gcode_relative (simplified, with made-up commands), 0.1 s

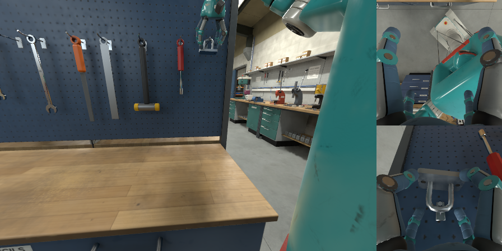R 436 -551 451, 34 -34 -88, 94 4 34, 77, tips 0 -46 123, 46 0 123, 0 45 123, -45 0 123. L 289 -37 548, 0 0 -100, 0 -100 0, 126, tips 0 73 123, 73 0 123, 0 -73 123, -73 0 123. Camera 137 -72 273, 62 -74 -27, -76 -65 0

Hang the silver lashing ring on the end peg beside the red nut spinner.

T1 G91 G1 X-10.4 Y10.8 Z4.0 A0.0 B0.0 C0.0 S77.6
T1 M100 (index) -1.9 0.0 0.6
